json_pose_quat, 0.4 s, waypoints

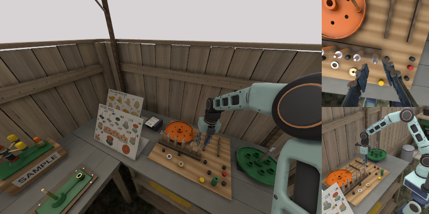R 470 257 174, 0 0 -100, 60 -80 0, 38. Base. Camera -12 190 727, 64 52 -57, 63 -77 0
{"arm": {"position": [0.470, 0.257, 0.174], "rotation": [0.001, -0.948, -0.318, -0.003], "gripper": 0.038}, "base": [0.000, 0.000, 0.000]}

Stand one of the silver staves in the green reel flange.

{"arm": {"position": [0.471, 0.258, 0.119], "rotation": [0.004, -0.948, -0.318, -0.005]}}
